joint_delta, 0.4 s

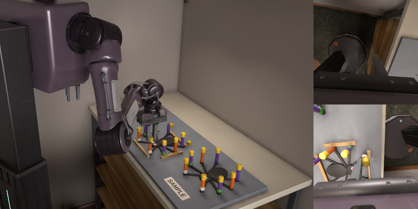R joints -19 23 -18 125 60 -107 82, 311 -251 107, -1 0 -100, -90 43 0, 17. L joints -19 13 -8 128 29 -109 53, 334 240 136, 0 0 -100, 93 -36 0, 34. Torso joints 842. Base. Camera -590 -898 745, 75 52 -40, 59 -81 4

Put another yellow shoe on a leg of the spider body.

R533490472478489503528483 L499500500501500500500500 B500500500
